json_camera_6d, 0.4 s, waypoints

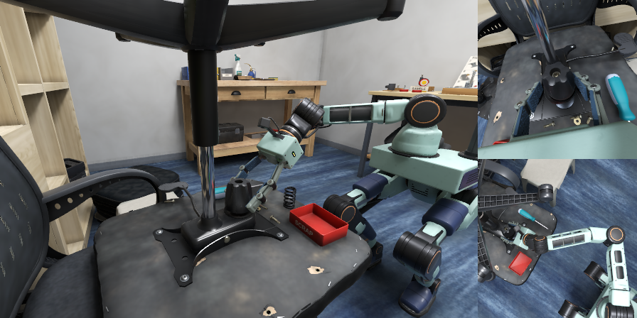R 9 89 551, -63 75 -21, -59 -28 75, 77. Base. Camera 886, 0 -94 -33
{"arm": {"position": [0.009, 0.089, 0.551], "rotation": [-0.506, -0.598, -0.621, -0.592, -0.283, 0.755], "gripper": 0.077}, "base": [0.000, 0.000, 0.000]}

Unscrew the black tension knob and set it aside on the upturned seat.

{"arm": {"position": [0.008, 0.088, 0.548], "rotation": [-0.647, -0.689, -0.328, -0.113, -0.338, 0.934], "gripper": 0.077}, "base": [0.000, 0.000, 0.000]}
